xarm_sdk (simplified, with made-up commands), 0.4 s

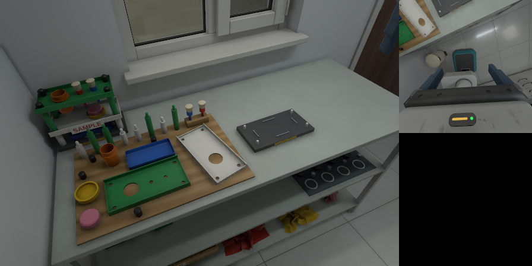R 426 -48 491, 0 0 -100, 0 -100 0, 110. Base. Camera 65 345 674, 72 -3 -69, -8 -100 -5
arm.set_servo_cartesian([426.1, -47.9, 491.4, 179.9, -0.1, 0.0])
arm.set_gripper_position(850)
base.move(0.0, 0.0, 0.0)

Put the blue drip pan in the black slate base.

arm.set_servo_cartesian([427.8, -49.0, 490.7, 180.0, 0.0, 0.0])
base.move(54.4, 1.5, -3.9)
